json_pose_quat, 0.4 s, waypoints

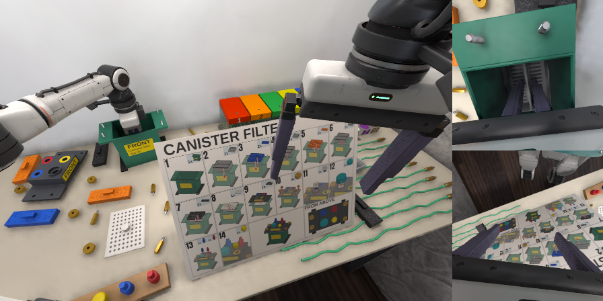R 362 -91 273, 0 0 -100, 0 100 0, 128. L 580 413 29, 0 0 -100, 81 59 0, 19. Base. Head 12 45. Camera 150 17 516, 69 14 -71, 20 -98 0
{"right": {"position": [0.362, -0.091, 0.273], "rotation": [0.000, 0.001, 1.000, 0.001], "gripper": 0.128}, "left": {"position": [0.580, 0.413, 0.029], "rotation": [0.000, -0.453, -0.892, 0.000], "gripper": 0.019}, "base": [0.000, 0.000, 0.000], "head": [0.205, 0.786]}

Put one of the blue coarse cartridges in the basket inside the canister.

{"right": {"position": [0.361, -0.091, 0.273]}, "left": {"position": [0.569, 0.399, 0.178], "rotation": [0.000, -0.506, -0.863, 0.002]}}
